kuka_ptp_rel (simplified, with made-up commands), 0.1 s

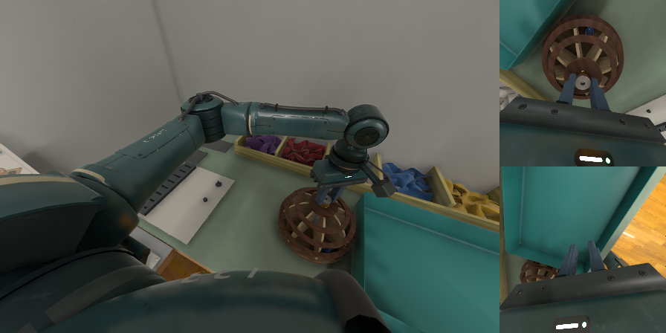R joints 132 79 -121 123 -78 95 -84, 349 -343 1032, 1 0 -100, -81 -59 -1, 21. L joints 88 10 -86 91 88 -94 -64, 426 -30 967, 0 0 -100, -58 81 0, 26. Torso joints 390. Base. Head 26 43. Camera 104 36 1323, 66 32 -68, 44 -90 0

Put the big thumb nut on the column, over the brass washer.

L: PTP_REL {A1 -0.03, A2 -0.04, A3 0.03, A4 -0.04, A5 -0.03, A6 -0.06, A7 -4.74}
L: GRIP(0.0)
